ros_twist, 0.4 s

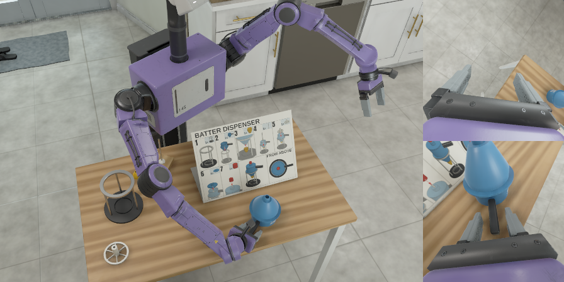R 560 -89 790, -21 79 -57, 97 26 0, 50. L 597 519 1071, 49 -3 -87, 5 -100 6, 94. Base. Camera 1043 -718 2132, -51 45 -74, 66 75 0

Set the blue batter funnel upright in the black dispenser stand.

right_twist: {linear: {x: -0.004, y: 0.019, z: -0.014}, angular: {x: 0.00, y: 0.00, z: 0.00}}
right_gripper: {position: 0.050}
left_twist: {linear: {x: 0.000, y: 0.000, z: 0.000}, angular: {x: 0.00, y: 0.00, z: 0.00}}
left_gripper: {position: 0.094}
cmd_vel: {linear: {x: 0.000, y: 0.000}, angular: {z: 0.000}}
